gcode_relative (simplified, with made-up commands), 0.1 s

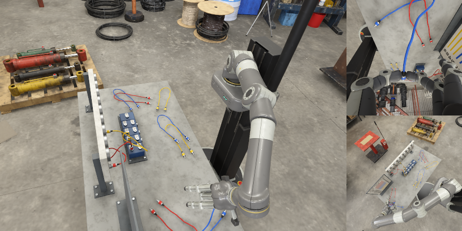R 457 507 1123, 3 -57 -82, 99 -7 8, 8, tips 0 -18 158, 30 97 176, 0 13 161, -30 94 177. Base. Camera 835 868 1989, -32 -65 -69, -93 37 8

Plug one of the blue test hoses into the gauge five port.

G91 G1 X5.0 Y4.6 Z25.1 A-0.5 B0.7 C7.6 S0.0
M100 (thumb) 0.0 1.0 0.0
M100 (middle) 0.0 -2.1 -0.9
